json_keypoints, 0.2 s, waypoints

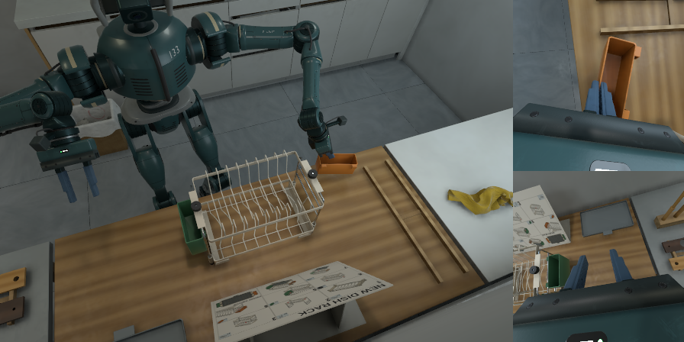R 462 -301 356, 70 -11 -71, -17 -99 -1, 40. L 512 451 110, 23 44 -87, 88 -47 0, 2. Base. Camera 977 -144 1000, -49 30 -82, 49 87 3
{"right": {"points": [377.7, -287.7, 440.7, 466.7, -271.8, 356.3, 456.5, -331.1, 355.8]}, "left": {"points": [483.8, 398.2, 214.4, 521.3, 445.7, 110.2, 501.8, 456.1, 110.3]}, "base": [0.0, 0.0, 0.000]}

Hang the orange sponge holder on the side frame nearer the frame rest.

{"right": {"points": [377.6, -287.7, 440.8, 466.7, -271.8, 356.4, 456.5, -331.1, 355.9]}, "left": {"points": [488.0, 394.8, 224.5, 532.0, 436.3, 120.4, 516.0, 448.3, 120.4]}}
